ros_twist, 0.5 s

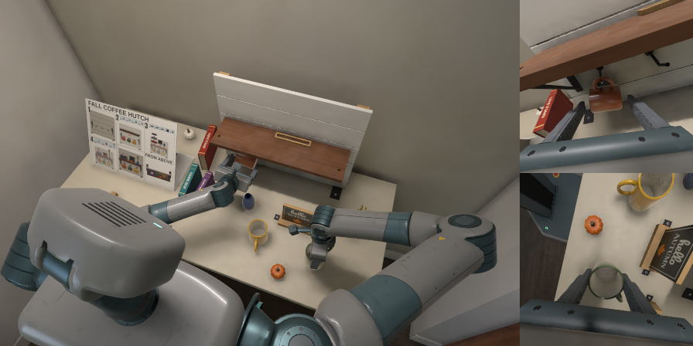R 450 -228 102, 0 -1 -100, 99 16 0, 70. L 708 138 129, 87 8 -48, 0 -99 -17, 100. Base. Camera 13 -217 1200, 52 22 -83, 36 -93 -2

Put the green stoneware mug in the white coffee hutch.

right_twist: {linear: {x: 0.121, y: 0.093, z: 0.178}, angular: {x: -0.28, y: -0.08, z: -0.96}}
right_gripper: {position: 0.060}
left_twist: {linear: {x: -0.195, y: -0.090, z: 0.092}, angular: {x: 0.67, y: -0.35, z: -0.18}}
left_gripper: {position: 0.104}
cmd_vel: {linear: {x: 0.000, y: 0.000}, angular: {z: 0.000}}
